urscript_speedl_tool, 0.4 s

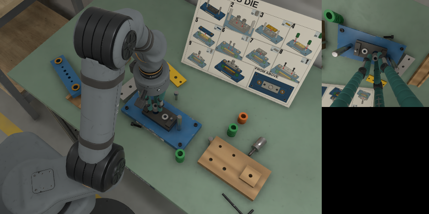R -54 892 497, 0 100 0, -93 0 -37, 21. Camera 970, -4 88 48, 100 4 0

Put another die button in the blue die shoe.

speedl(in_tool([-0.001, 0.002, 0.001, 0.00, -0.02, -0.02]), a=5)
rq_move(255)
